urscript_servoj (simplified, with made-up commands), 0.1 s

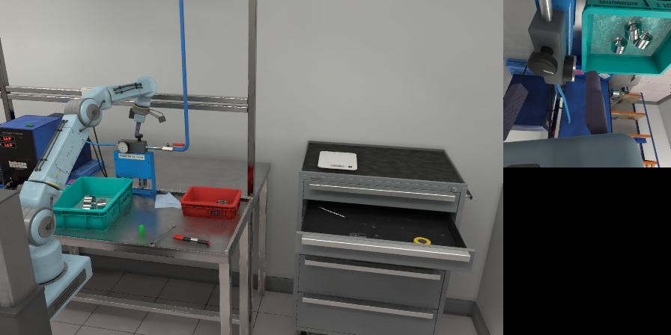R joints 7 42 -15 50 -14 115 -166, 665 -91 378, -1 26 -97, -94 -33 -8, 72. Torso joints 501. Base. Camera -1007 -864 899, 92 16 -35, 17 -98 1
servoj([0.1178, 0.7332, -0.2638, 0.8700, -0.2493, 2.0147, -2.8956])
rq_move(0)
set_torso([0.501])
set_base([0.000, 0.000, 0.0000])

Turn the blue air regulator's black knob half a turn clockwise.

servoj([0.1358, 0.7578, -0.2301, 0.8297, -0.2745, 2.0357, -2.9110])
set_torso([0.502])
